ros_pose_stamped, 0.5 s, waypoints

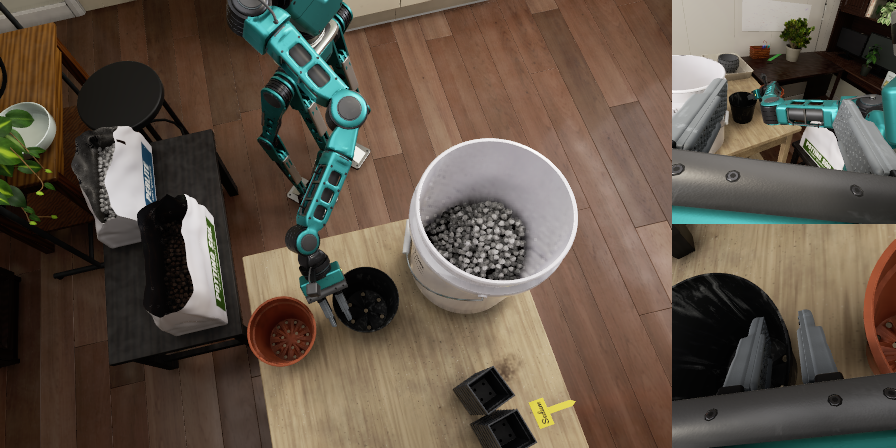R 523 -638 120, 65 -38 -65, -58 -81 -11, 26. L 260 98 618, 19 -98 -7, -98 -19 -3, 94. Camera 691 -786 1257, -24 27 -93, 84 54 -6
right_pose: {position: {x: 0.5232, y: -0.6383, z: 0.1200}, orientation: {x: 0.859, y: -0.301, z: 0.408, w: 0.077}}
right_gripper: {position: 0.0265}
left_pose: {position: {x: 0.2597, y: 0.0979, z: 0.6177}, orientation: {x: 0.558, y: -0.473, z: 0.532, w: 0.427}}
left_gripper: {position: 0.0940}

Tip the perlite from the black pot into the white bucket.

right_pose: {position: {x: 0.5078, y: -0.6297, z: 0.1778}, orientation: {x: 0.859, y: -0.301, z: 0.408, w: 0.077}}
right_gripper: {position: 0.0665}
